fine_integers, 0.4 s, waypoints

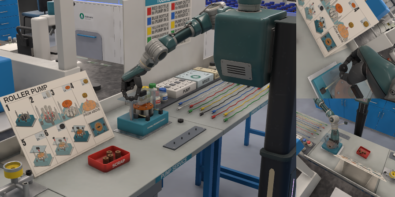R 546 -15 162, -1 -1 -100, 86 52 -1, 10, tips 15 29 124, 15 64 125, 7 45 63, -10 43 56, -22 42 51. Base. Camera -528 1342 768, 56 -76 -33, -81 -59 0
54578,-1462,16209,-15418,-27326,161,1031,1459,2941,12416,1501,6447,12505,669,4497,6265,-1018,4339,5564,-2220,4218,5104,0,0,0

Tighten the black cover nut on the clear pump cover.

54582,-1318,16178,-25622,-18328,82,0,1823,4442,12011,1707,4883,12008,668,4501,6259,-1028,4371,5537,-2184,4224,5120,-6,-1,2
